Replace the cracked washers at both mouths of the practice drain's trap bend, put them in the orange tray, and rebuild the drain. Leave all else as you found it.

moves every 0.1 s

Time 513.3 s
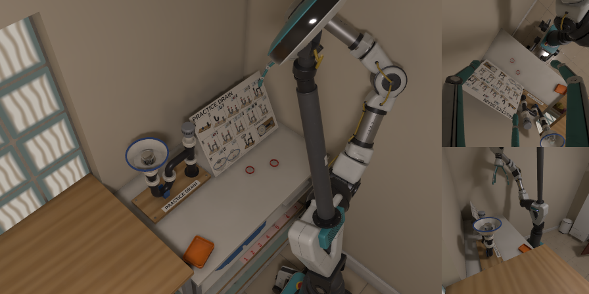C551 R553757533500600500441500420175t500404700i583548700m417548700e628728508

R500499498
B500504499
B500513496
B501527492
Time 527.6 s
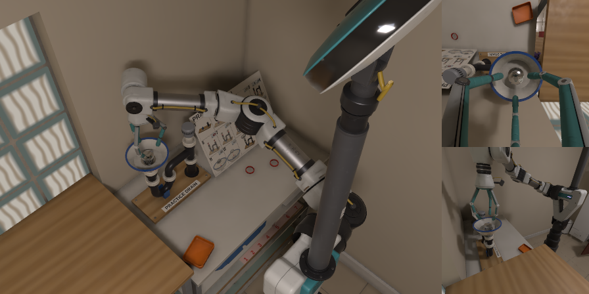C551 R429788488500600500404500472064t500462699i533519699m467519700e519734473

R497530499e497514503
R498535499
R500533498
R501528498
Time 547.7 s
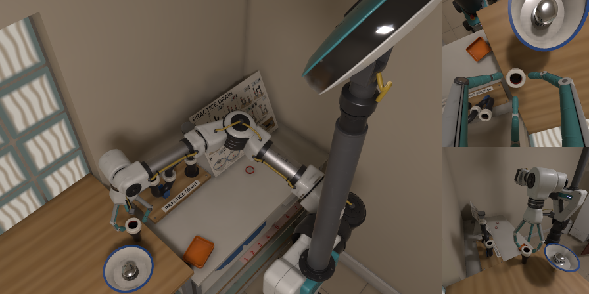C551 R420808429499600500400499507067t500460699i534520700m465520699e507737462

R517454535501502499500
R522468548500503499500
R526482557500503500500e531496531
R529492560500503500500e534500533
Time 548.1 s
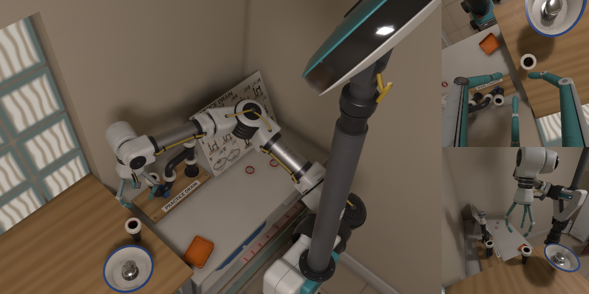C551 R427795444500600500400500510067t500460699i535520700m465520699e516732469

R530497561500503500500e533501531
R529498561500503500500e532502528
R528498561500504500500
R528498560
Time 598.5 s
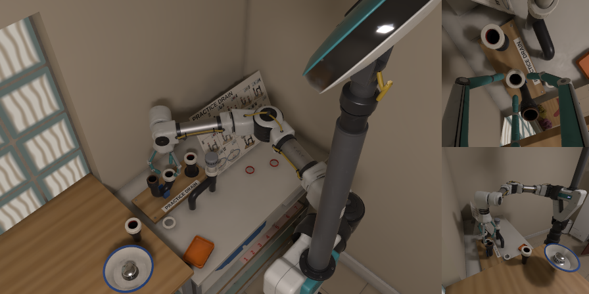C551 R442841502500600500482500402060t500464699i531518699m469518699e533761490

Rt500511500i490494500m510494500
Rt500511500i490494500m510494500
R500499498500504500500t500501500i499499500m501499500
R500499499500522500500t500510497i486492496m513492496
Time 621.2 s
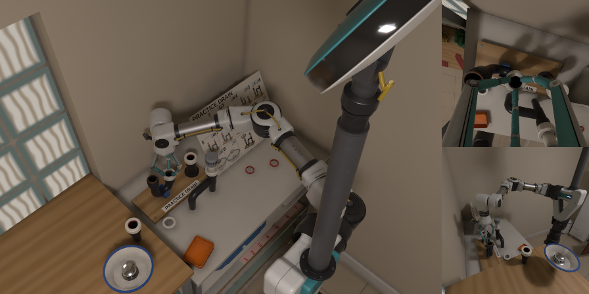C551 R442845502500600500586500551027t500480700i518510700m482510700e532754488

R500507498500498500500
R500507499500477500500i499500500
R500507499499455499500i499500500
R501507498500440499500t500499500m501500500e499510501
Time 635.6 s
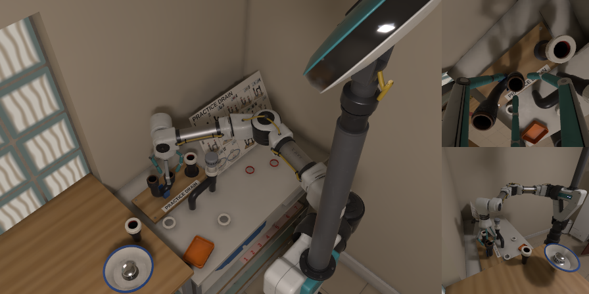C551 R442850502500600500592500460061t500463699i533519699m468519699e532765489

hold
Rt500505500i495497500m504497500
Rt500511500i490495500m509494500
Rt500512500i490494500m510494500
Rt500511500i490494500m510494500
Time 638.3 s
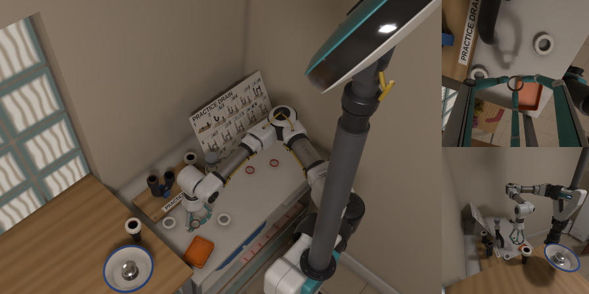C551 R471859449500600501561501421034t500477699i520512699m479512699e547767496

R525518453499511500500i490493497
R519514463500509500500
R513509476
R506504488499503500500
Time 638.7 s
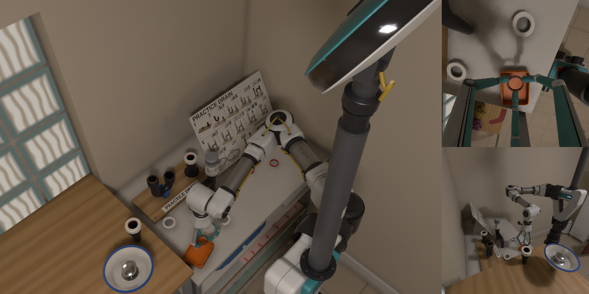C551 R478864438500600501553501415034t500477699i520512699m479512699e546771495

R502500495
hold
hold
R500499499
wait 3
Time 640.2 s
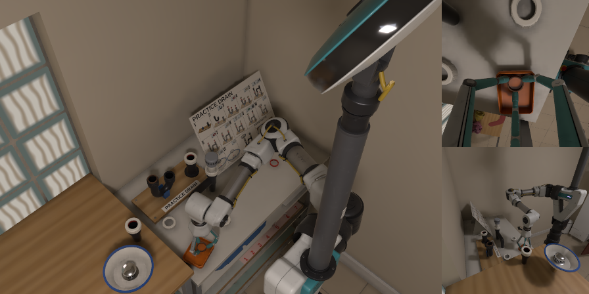C551 R476875436500600500552500415034t500477699i520512699m479512699e543779493

hold
Ri491493497m510492496
hold
Rt500506498i493495498m508494497
Rt500502499i498498499m503498499
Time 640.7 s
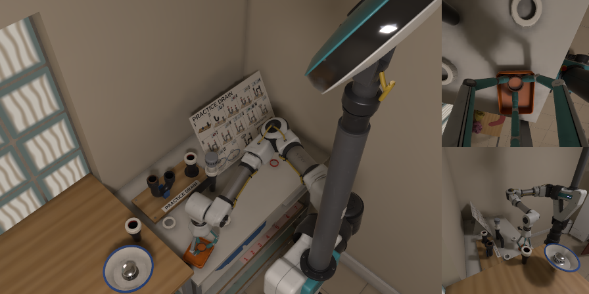C551 R476875436500600500552500415034t500477699i520512699m479511698e543779493

Rt500499500i500501500m500501500
Rt500499500i501501500m499501500
Rt500498500i502501500m498501500
Rt500498500i502501500m498501500
Ri502501500
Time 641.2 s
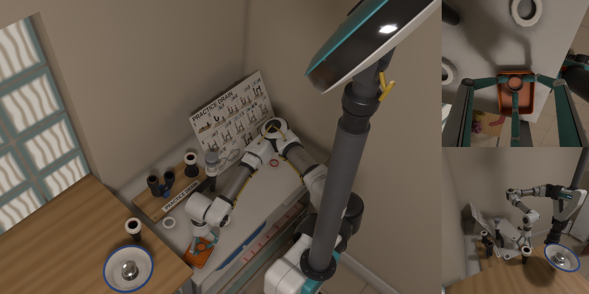C551 R476876436500600500552500415039t500474699i522513698m477513698e543779493

hold
Ri502501501m499501501
Rt500499501
Ri502501501m498501501
Rt500499500
Rt500498499i503502500m497502500
Rm497502500
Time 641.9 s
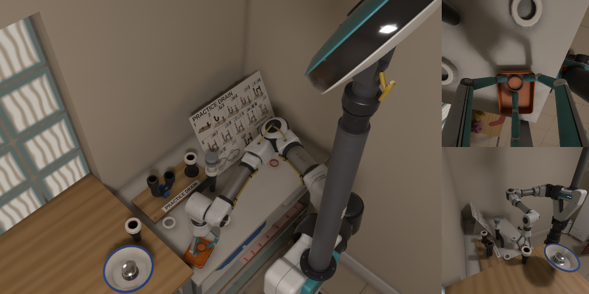C551 R476875436500600500552500415043t500472699i524514699m475514699e543779493

Rt500499500i504502500m497502500
hold
hold
Ri502501501
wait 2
R500488499
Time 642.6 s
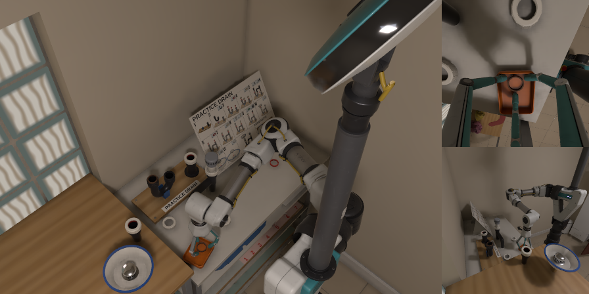C551 R476875436500600500552500415046t500471699i525514699m474515699e543779493

R499475500i501501501
R494458505m501499500e501472504
R488449512t500499501
R477450523m500500501
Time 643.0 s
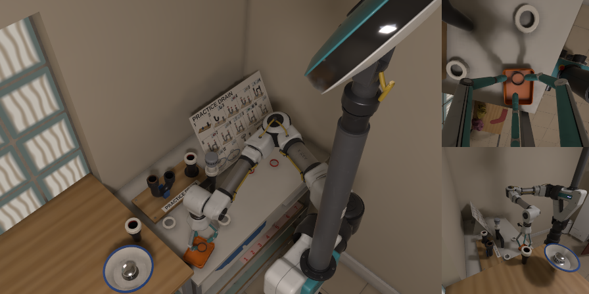C551 R474864438499600500552501415047t500471699i527515700m474515699e543771495

R469455533t500499500
R463461539500500499500
R460464541
R460466542
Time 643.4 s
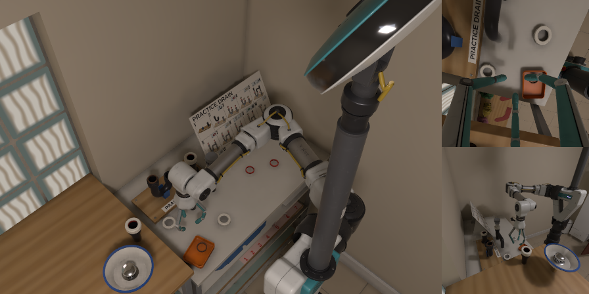C551 R462850451500600500552500415048t500470699i527515700m473515700e542763494

R460466541e487482493
R461466542
R460465542
R460466542
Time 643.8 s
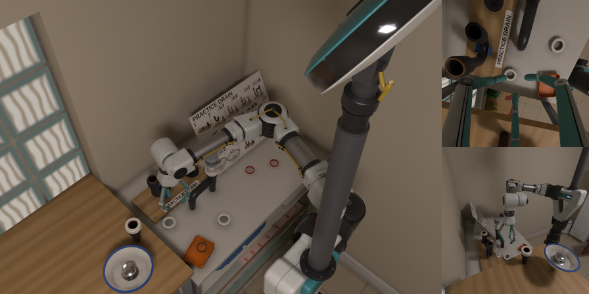C551 R448838466501600500552499415048t500470699i527515700m473515700e536757491

R460466542
R462467541e471488481
R465471538
R470483531
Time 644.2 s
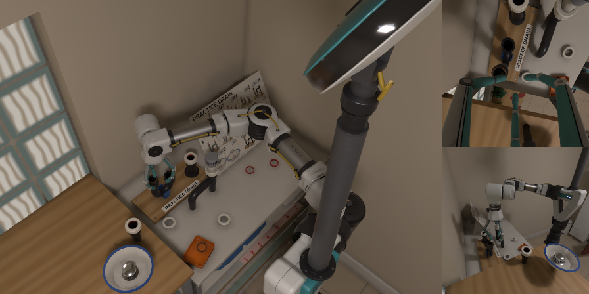C551 R434827481501600500552499415048t500470699i527515700m473515700e526753484

R478498523
R487511513
R494515506
R498511501
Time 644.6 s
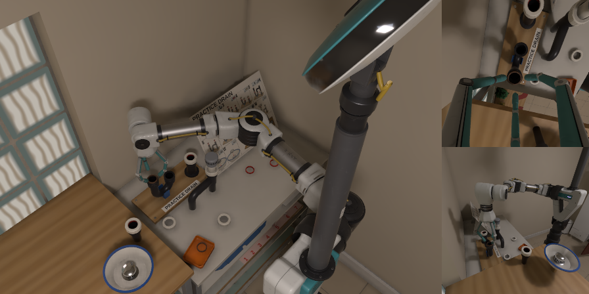C551 R428829487501600500552499415048t500470699i527515700m473515700e520755480

R500505500
hold
hold
hold
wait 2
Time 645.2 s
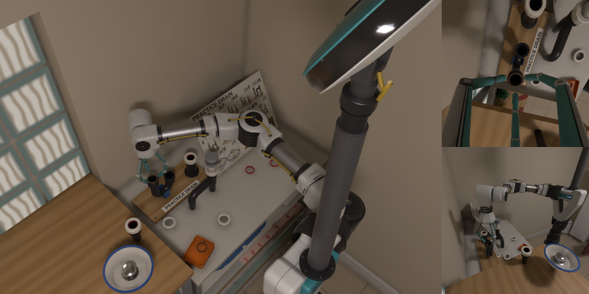C551 R428830488500600500552500415048t500470699i527515700m473515700e520756480

R500507498t500495500i504502500m496502500
R500514498
R500518498m497502500
R500515499
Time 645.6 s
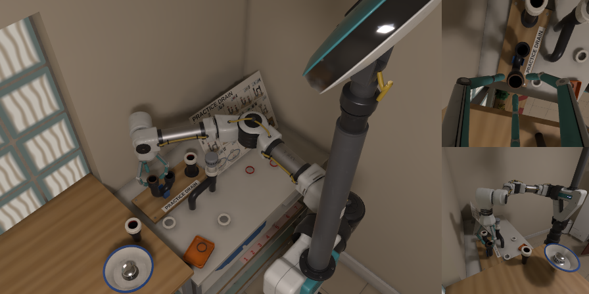C551 R428834488500600500552500415056t500465699i530517700m470517700e520758480

R501509499
hold
hold
R500499498
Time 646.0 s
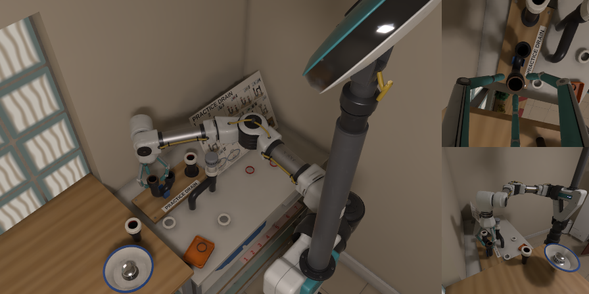C551 R428837488500600500552500415057t500465699i530517700m470517700e520760481

hold
Rt500502500i497499500m503499500
Rt500508500i493496500m507496500
Rt500511500i489494500m511494500
Rt500511500i490494500m510494500
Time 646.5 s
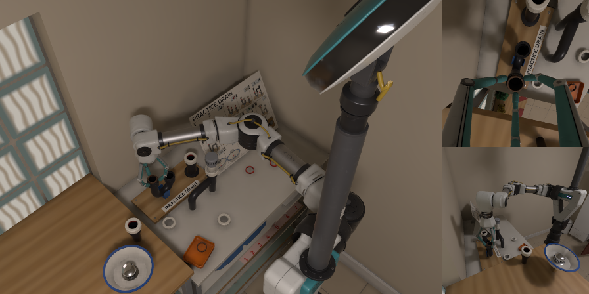C551 R428837488500600500552500415041t500473700i524514700m477513700e520760481

Rt500501500i496498499m503498499
Rt500505498i491494497m507496497
Ri490493496m508495496
Rt500506498i491494497
R500497499t500507498i490493496m509495497
R500487499500501500500t500508498i489492496m510495497e499492498
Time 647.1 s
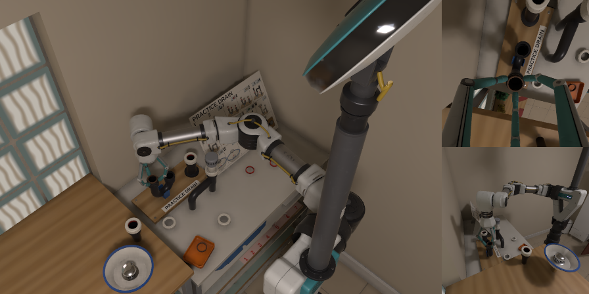C551 R428837488500600500552500415039t500474699i523514699m478512699e520760481

R501477497500502500500t500509498i487491496m511494497e502487499
R506471491500505500500t500503499i494495498m505498499e504484502
R512475482500507500500t500505499i493495498m506497499e511487507
R519489471500508500500t500506499i491495498m507496499e517493512
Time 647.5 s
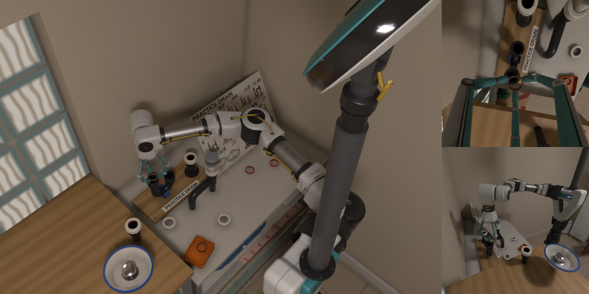C551 R430828484500600500547500412035t500475698i521512698m480511698e522755482

R525505462500509500500t500507498i490494497m509495497e521499515
R530517455500510500500e523504516
R532522452500510500500e523507515
R534525450500510500500m508496498e520510513
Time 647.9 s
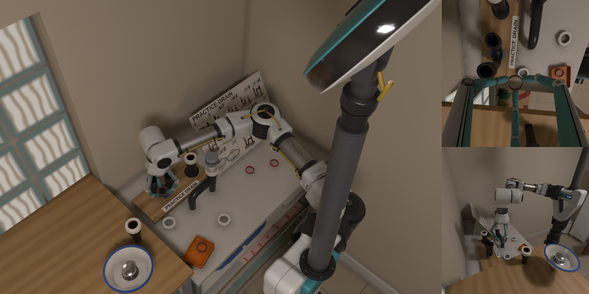C551 R440834469499600501536501407034t500476698i521512698m481511698e530755487

R534526449499510500500e515511510
R534526449499510499500e513510508
R534526449499511499500
R534526449500511499500
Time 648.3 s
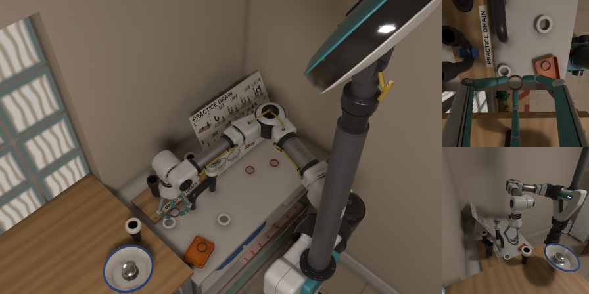C551 R453844452500600501524501403034t500476698i521512698m481511698e535758490

R534525449500511500500
R534526450499510500500
R533527452499510500500e501516501
R527531460499510500500
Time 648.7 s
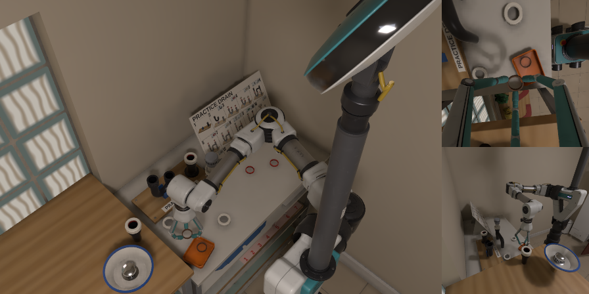C551 R464853435499600501512501401034t500476698i521512698m481511698e536763491

R521535469500509500500
R512532481500507500500
R506524490500505500500
R501513497
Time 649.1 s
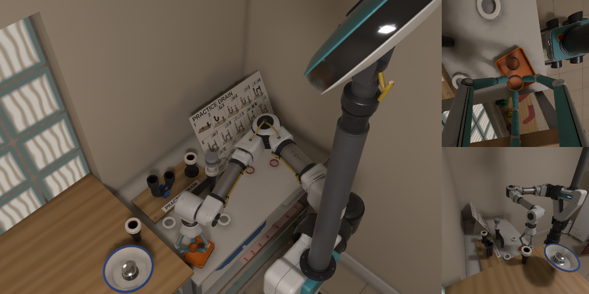C551 R469864429500600501503501400034t500476698i521512698m481511698e534770490

hold
hold
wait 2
Ri490492497m508495498
hold
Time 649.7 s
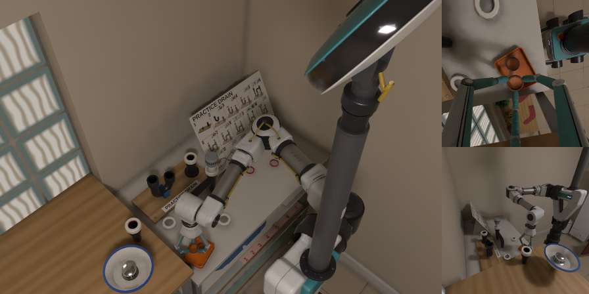C551 R469864429500600500503500400034t500476698i521512698m481511698e534771490

hold
R501507499
R502515499
R502523499
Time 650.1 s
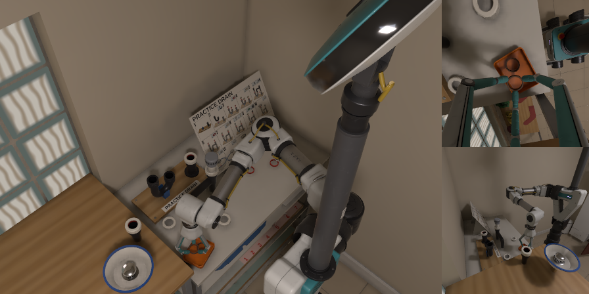C551 R469868429500600500503500400034t500475698i521511698m481511698e534773490

R501525499
R500521499
R500516499500500500500
R500509499
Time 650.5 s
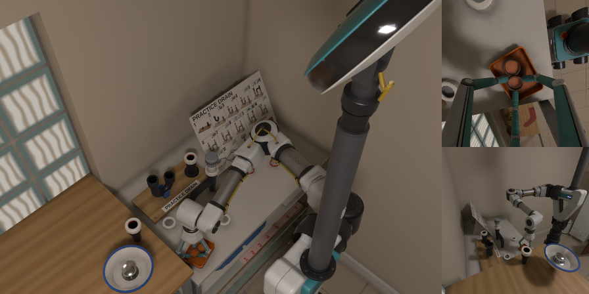C551 R469875430500600500503500400034t500476698i521511698m480511699e534777489

hold
Ri490493497m508494497
hold
hold
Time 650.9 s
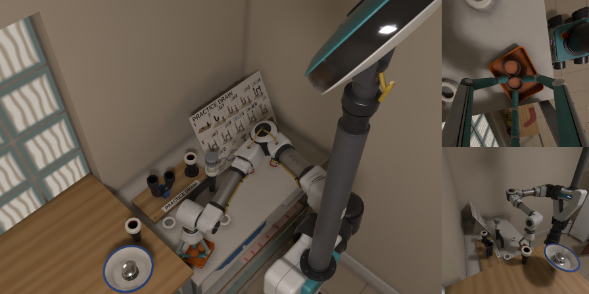C551 R469875429500600501503501400034t500476698i520512698m480510699e534778489

hold
hold
Rt500503500i496496499m504498499
Rt500501500i500500501m500500501
Rt500499500i501500500m499500500
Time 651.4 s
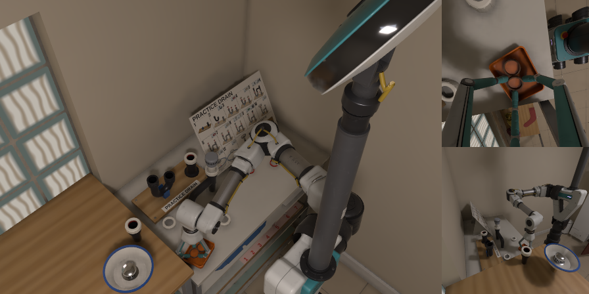C551 R469875429500600500503500400035t500475698i521512698m479511699e534778489

Rt500498500i501501500m499501500
Rt500498500i502501500m498501500
Rt500498500i502501500m498501500
hold
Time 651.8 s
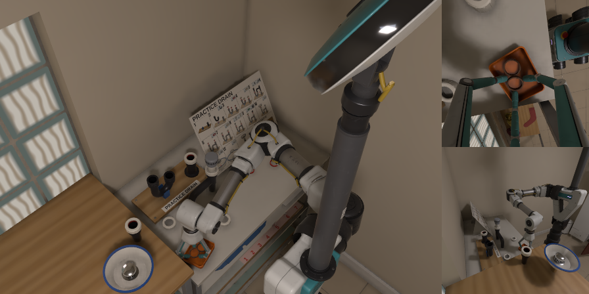C551 R469875430500600500503500400039t500473698i523513698m479511699e534778489

Rt500501500m498501500
Rm498501500
hold
Ri502501500
Rm498501501
hold
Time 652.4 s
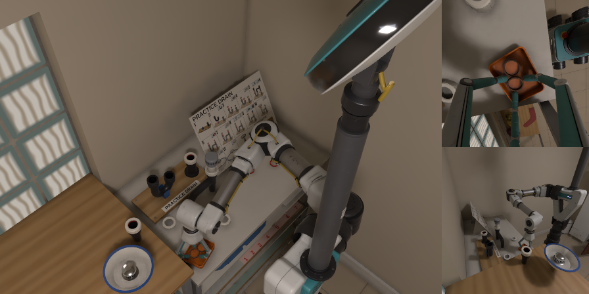C551 R469876429500600500503500400041t500473698i524514698m477512698e534778489

hold
Rt500499500i501501500m497502501
Ri501500500
Rm496502501
hold
Rm497502501
Rm497502501
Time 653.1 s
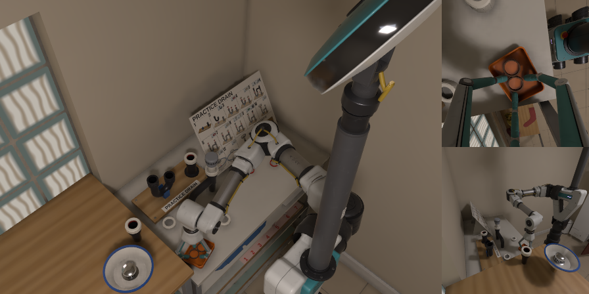C551 R469876429500600500503500400043t500473698i525514698m475513699e534778489

hold
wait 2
R500489498
R501478500e501483503
R504469506t500499500i501501500m498502500e508478507
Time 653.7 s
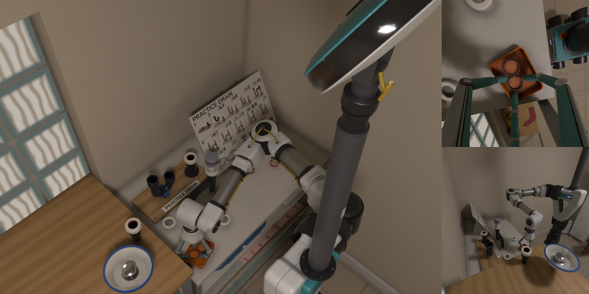C551 R469873429500600500503500400045t500473698i525514698m473514699e534776489

R509469514t500497501i502502501
R516476526t500496501
R520485534t500497501i502501501
R520493533
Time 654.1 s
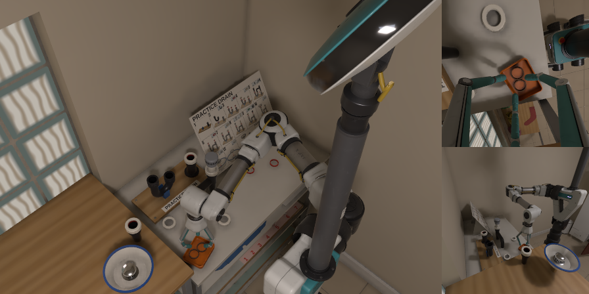C551 R474864437500600500503500400050t500469699i527516699m472516699e542770494

R515496525
R509498514500500499500t500499500
hold
hold
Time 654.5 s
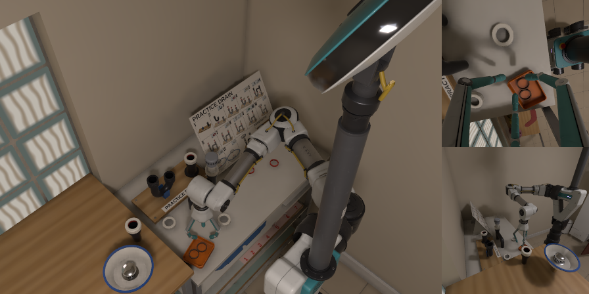C551 R478863444500600500503500400051t500468699i528516699m472516699e549769497

hold
hold
Rt500497501i503502501m497502501
Rt500481504i516510504m484510504
Rt500463504i536521504m465521504
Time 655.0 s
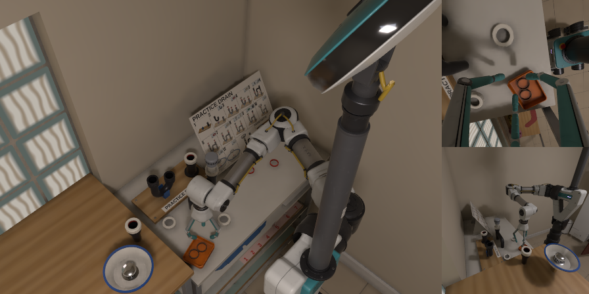C551 R478863444500600500503500400063t500461701i533519701m467519701e549769497

Rt500449500i546527500m454527500
Rt500461497i538522496m462522496
Rt500475496
hold
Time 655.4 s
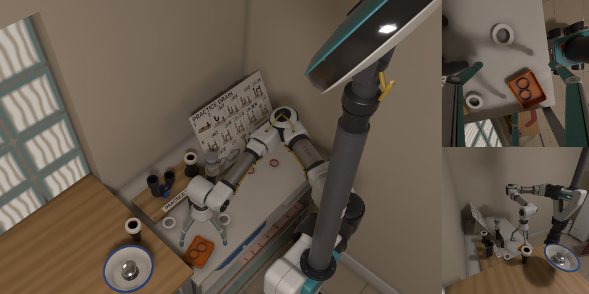C551 R478863444500600500503500400174t500408700i582547700m418547700e549769497

hold
hold
R507501509t500506500i496497500m504497500
R514503521t500511500i491494500m509494500
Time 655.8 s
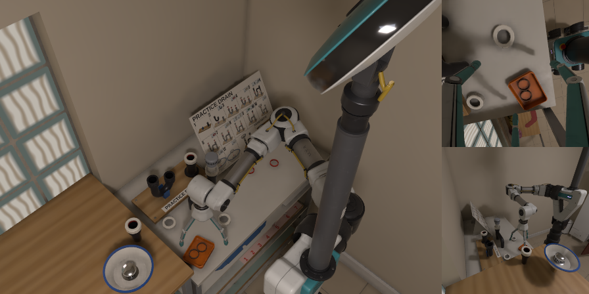C551 R479864446500600500503500400172t500408700i580546700m420546700e550769497

R522505536t500512500i491494500m510494500
R527506546t500511500i491495500m509495500e547497511
R530507551t500511500i491495500m509495500e551496510
R531507553t500511500i491495500m509495500e553497508
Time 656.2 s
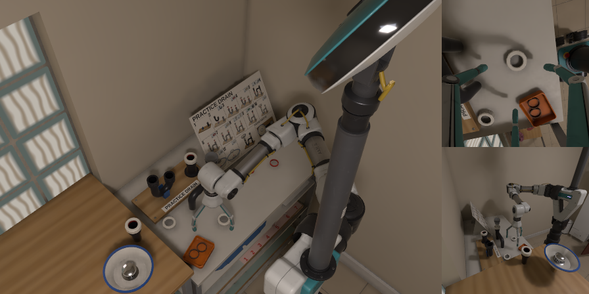C551 R488866462500600500503500400141t500424700i567539700m433539700e565768501

R532507553t500511500i491495500m509495500e551499505
R532507554t500511500i491495500m509495500e550498503
R532507554t500511500i491495500m509495500
R532508553t500511500i491495500m509495500
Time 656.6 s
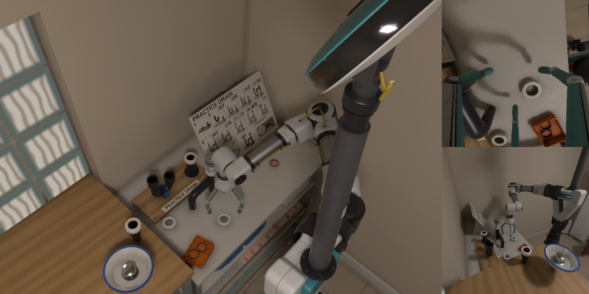C551 R499869482500600500503500400114t500438700i556532700m444532700e582768502

R532507554t500511500i491495500m510495500
R532507553t500512500i491495500m510495500
R532507554t500512500i490495500m510494500
R531507553t500512495i490495500m510494500e529499495
